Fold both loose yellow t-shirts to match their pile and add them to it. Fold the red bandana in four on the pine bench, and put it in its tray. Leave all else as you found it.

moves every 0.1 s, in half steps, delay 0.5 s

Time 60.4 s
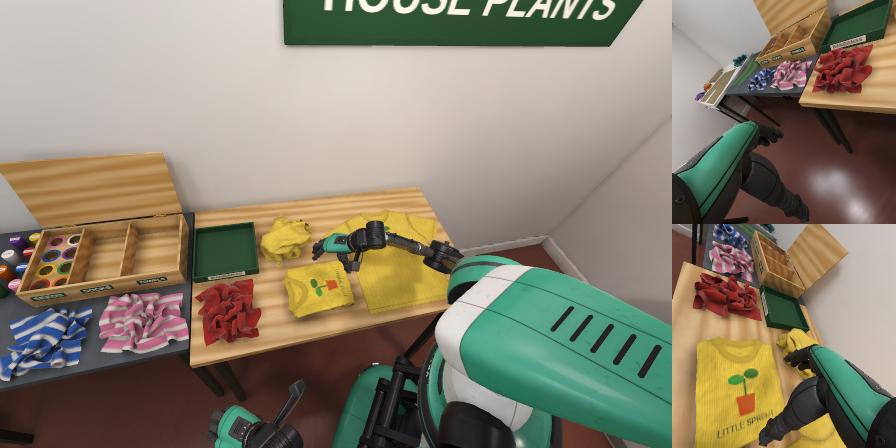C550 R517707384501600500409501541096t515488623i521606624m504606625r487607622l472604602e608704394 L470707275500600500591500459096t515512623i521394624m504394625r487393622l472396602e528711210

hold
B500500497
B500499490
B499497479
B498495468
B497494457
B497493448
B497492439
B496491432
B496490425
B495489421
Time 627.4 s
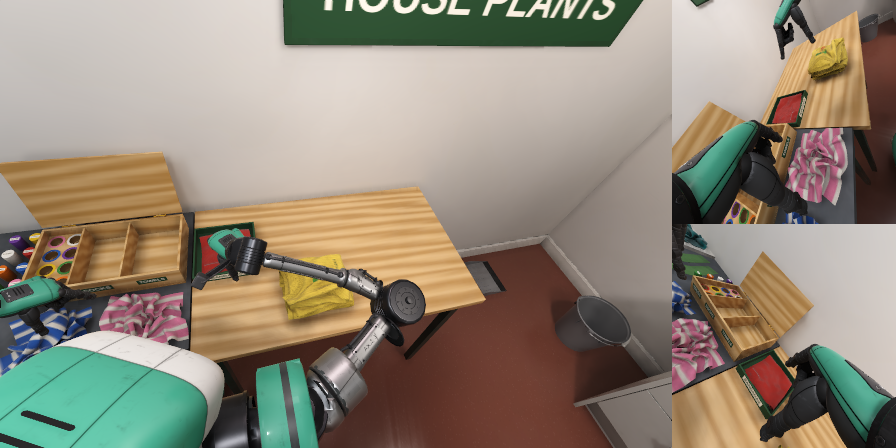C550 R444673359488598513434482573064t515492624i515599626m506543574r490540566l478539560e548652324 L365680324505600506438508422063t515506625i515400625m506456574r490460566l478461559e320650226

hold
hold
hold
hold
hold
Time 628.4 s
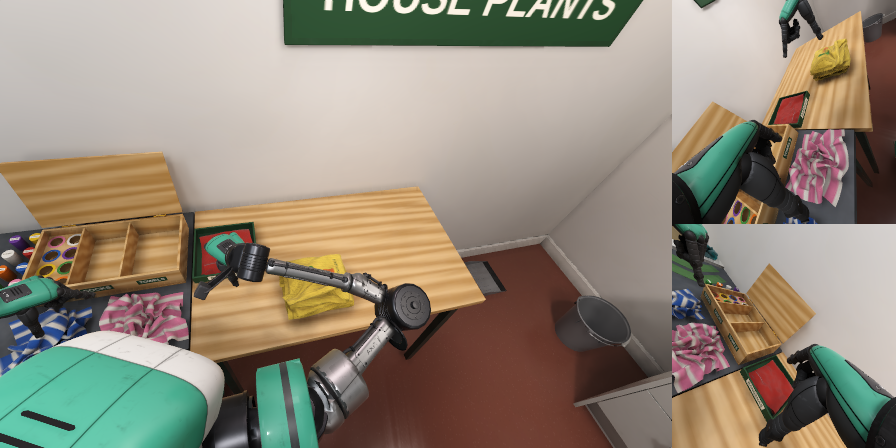C550 R444671355485598515431479569072t515488623i515606624m506543574r490540566l478539560e550652323 L366678324505600507440509421070t515512623i515399625m506456574r490460566l478461559e320650225

hold
hold
hold
hold
hold
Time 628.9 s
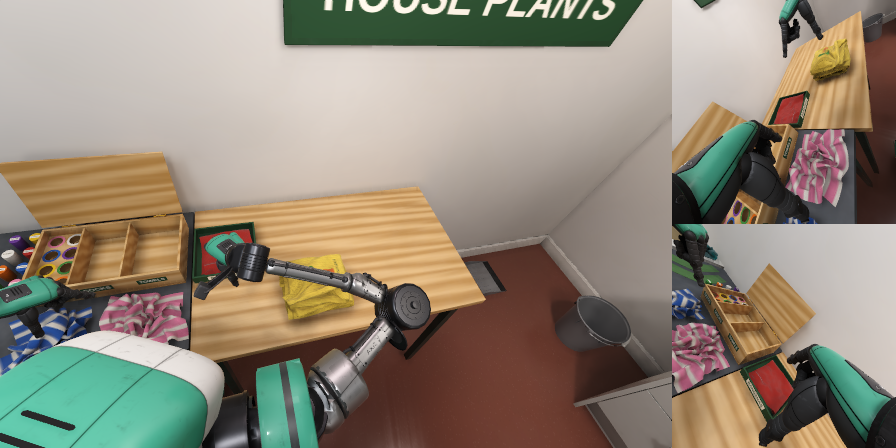C550 R444671355485598515431479569072t515488623i515606624m506543574r490540566l478539560e550652323 L366678324505600507440509421070t515512623i515399625m506456574r490460566l478461559e320650225

done
